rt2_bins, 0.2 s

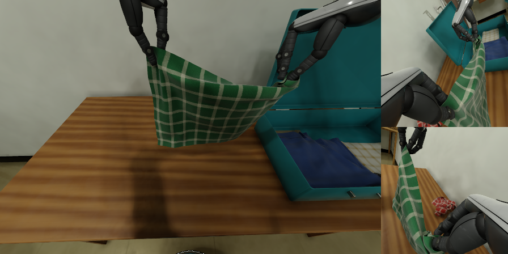R 487 -205 351, -16 21 -97, 81 59 0, 0, tips 15 35 125, 21 49 125, 4 49 125. L 490 67 384, -9 -10 -99, -67 74 -1, 0, tips 13 -39 125, 21 -50 125, 4 -49 125. Base. Head 0 46. Camera 204 0 478, 70 0 -72, 0 -100 0

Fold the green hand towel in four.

0 125 129 119 134 132 128 255 128 128 128 128 128 128 128 128 128 129 129 141 137 111 115 254 128 128 128 128 128 128 128 128 128 128 128 128 128 128
